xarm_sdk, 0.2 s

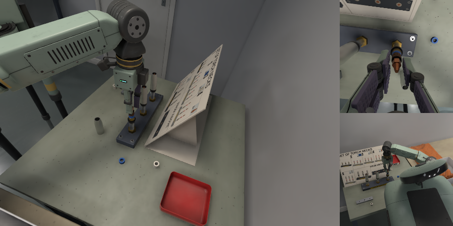R 648 104 154, 0 0 -100, 30 -95 0, 21. Base. Camera 899 -192 526, -26 65 -71, 86 49 14
arm.set_servo_cartesian([648.0, 104.3, 153.6, -180.0, 0.1, 17.3])
arm.set_gripper_position(146)
base.move(0.0, 0.0, 0.0)

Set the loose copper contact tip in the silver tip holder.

arm.set_servo_cartesian([647.7, 104.3, 153.7, -179.8, 0.0, -11.3])
base.move(-0.1, 0.0, 0.0)
